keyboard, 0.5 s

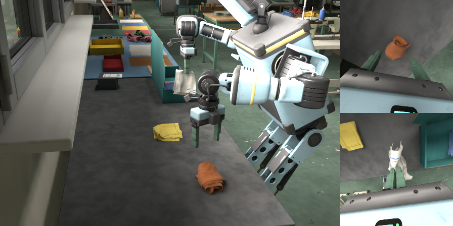R 92 492 1682, 0 100 -8, -18 8 98, 4. L 132 550 1047, 0 100 -1, 83 0 56, 80. Base. Camera 710, 1 40 92, 100 -2 0

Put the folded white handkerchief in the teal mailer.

R> a6 r1 w27 k4 l1 z2
